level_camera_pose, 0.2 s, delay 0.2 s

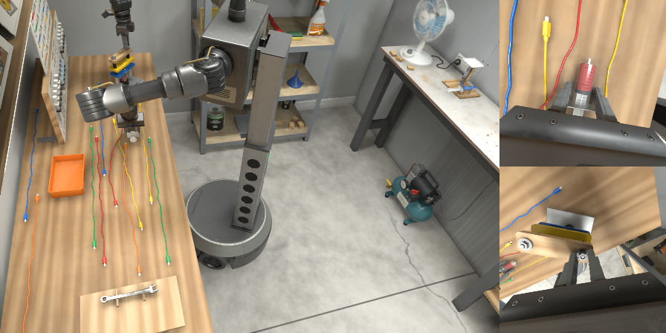R -479 984 1653, 0 100 0, -2 0 100, 20. L -391 1182 1268, -9 94 33, 97 0 25, 40. Base. Camera 2050, 9 73 68, 99 -12 0
R380746663500600500498500600020 L402796567491594533597500525040 B500500500

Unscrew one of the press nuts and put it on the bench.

R380746663500600500496500600008
